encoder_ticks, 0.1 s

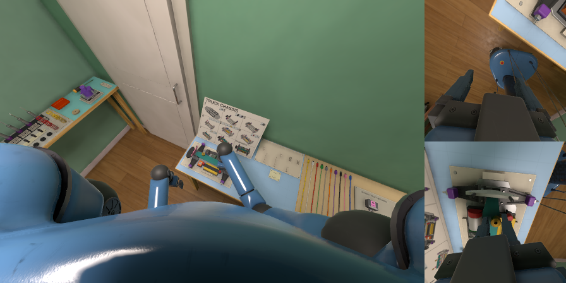R joints -31 4 91 0 -95 125, 405 -18 890, 0 0 -100, -100 7 0, 28. L joints 11 -29 122 0 -93 -11, 255 250 904, 0 0 -100, 0 -100 0, 94. Torso joints 818. Base. Camera 96 7 1727, 49 5 -87, 11 -99 0
1693,2090,3087,2050,968,3474,28,2174,1723,3435,2048,987,1922,94,818,0,0,2048

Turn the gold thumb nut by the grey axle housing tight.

1693,2091,3085,2051,968,3146,28,2174,1723,3435,2048,987,1922,94,818,0,0,2048
